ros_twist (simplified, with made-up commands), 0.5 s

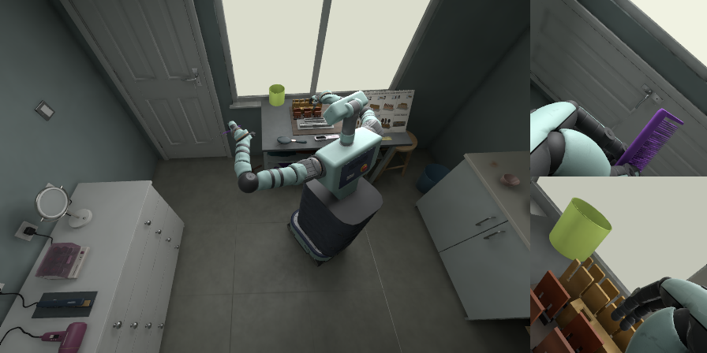R 628 -307 904, 20 4 -98, 94 -29 18, 47, tips 12 10 105, 18 69 105, 3 69 106. L 565 388 1092, 57 0 -82, -82 1 -57, 0, tips 13 -31 104, 18 -41 105, 3 -42 105. Base. Camera -367 724 1996, 49 -29 -82, -55 -84 -4

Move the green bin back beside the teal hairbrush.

right_twist: {linear: {x: 0.001, y: 0.003, z: 0.000}, angular: {x: 0.00, y: 0.00, z: 0.00}}
right_gripper: {position: 0.047}
right_thumb: {thumb_x: 0.000, thumb_y: 0.000, thumb_z: 0.000}
right_index: {index_x: 0.000, index_y: 0.000, index_z: 0.000}
right_middle: {middle_x: 0.000, middle_y: 0.000, middle_z: 0.000}
left_twist: {linear: {x: 0.003, y: 0.003, z: -0.002}, angular: {x: 0.00, y: 0.00, z: 0.00}}
left_gripper: {position: 0.000}
left_thumb: {thumb_x: 0.000, thumb_y: 0.000, thumb_z: 0.000}
left_index: {index_x: 0.000, index_y: 0.000, index_z: 0.000}
left_middle: {middle_x: 0.000, middle_y: 0.000, middle_z: 0.000}
cmd_vel: {linear: {x: 0.218, y: 0.188}, angular: {z: 0.053}}
